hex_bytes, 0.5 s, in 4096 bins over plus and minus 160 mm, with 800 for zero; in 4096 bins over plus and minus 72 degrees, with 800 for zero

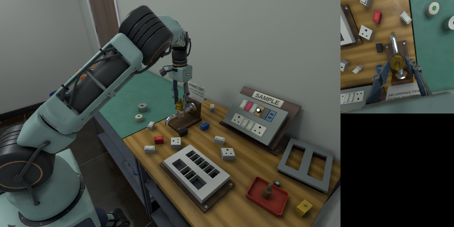R 34 428 739, 1 100 0, -66 1 75, 53. Base. Camera 560, -2 55 83, 100 4 0

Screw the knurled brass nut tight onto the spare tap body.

8068017FE7FD800800F9B800800800
